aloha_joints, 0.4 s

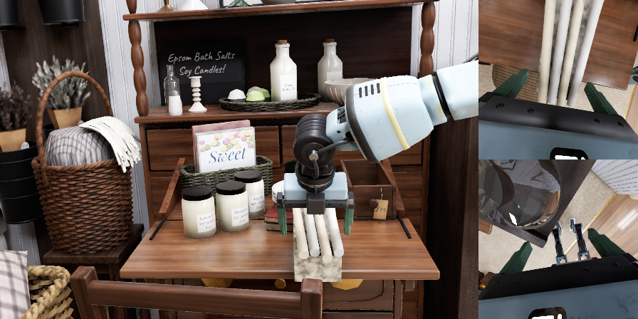R joints 144 8 -79 100 117 -99 96, 364 31 344, 0 0 -100, 0 -100 0, 110. L joints -33 108 28 52 145 -65 -85, 483 676 96, 28 -28 -92, -71 -70 0, 110. Torso joints 378. Camera -139 1333 470, 77 -59 -25, -62 -78 -6
[-0.571, 1.887, 0.495, 0.903, 2.527, -1.140, -1.492, 1.00, 2.506, 0.148, -1.384, 1.752, 2.037, -1.722, 1.680, 1.00, 0.378]

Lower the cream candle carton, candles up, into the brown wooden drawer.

[-0.675, 1.905, 0.524, 0.894, 2.584, -1.085, -1.525, 1.00, 2.507, 0.148, -1.384, 1.753, 2.037, -1.722, 1.680, 1.00, 0.378]
